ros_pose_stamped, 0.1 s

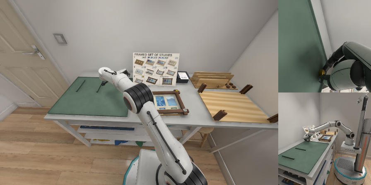R 719 376 24, 17 -63 -76, 98 20 6, 0, tips 22 67 175, 22 105 178, 9 64 89, -15 61 80, -31 60 72. Base. Camera 22 170 608, 70 10 -71, 15 -99 0
pose: {position: {x: 0.7191, y: 0.3756, z: 0.0243}, orientation: {x: 0.601, y: 0.720, z: -0.198, w: 0.284}}
gripper: {position: 0.0000}
thumb: {thumb_x: 0.0216, thumb_y: 0.0674, thumb_z: 0.1754}
index: {index_x: 0.0218, index_y: 0.1052, index_z: 0.1776}
middle: {middle_x: 0.0090, middle_y: 0.0639, middle_z: 0.0893}
ring: {ring_x: -0.0145, ring_y: 0.0610, ring_z: 0.0798}
little: {little_x: -0.0313, little_y: 0.0596, little_z: 0.0724}
base: {forward: 0.0000, left: 0.0000, turn_left: 0.000}

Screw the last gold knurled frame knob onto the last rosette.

pose: {position: {x: 0.6942, y: 0.3859, z: 0.0250}, orientation: {x: 0.601, y: 0.720, z: -0.200, w: 0.283}}
thumb: {thumb_x: 0.0226, thumb_y: 0.0765, thumb_z: 0.1724}
index: {index_x: 0.0227, index_y: 0.0957, index_z: 0.1765}
ring: {ring_x: -0.0148, ring_y: 0.0612, ring_z: 0.0799}
little: {little_x: -0.0307, little_y: 0.0598, little_z: 0.0726}
base: {forward: 0.0000, left: -0.0001, turn_left: 0.000}
